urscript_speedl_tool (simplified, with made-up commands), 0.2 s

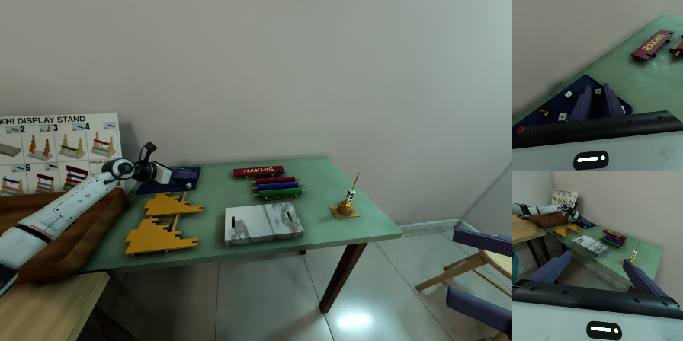R 295 247 135, -65 33 68, 73 4 68, 128. L -273 404 600, 46 53 72, 84 0 -54, 30. Base. Head 14 33. Camera 431, 0 54 84, 100 0 0

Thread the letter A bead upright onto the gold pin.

right: speedl(in_tool([0.000, 0.000, 0.000, 0.00, 0.00, 0.00]), a=5)
right: rq_move(0)
left: speedl(in_tool([0.000, 0.000, 0.002, 0.00, 0.00, 0.00]), a=5)
left: rq_move(236)
set_base([0.000, 0.000, 0.00])
set_head([0.00, 0.00])
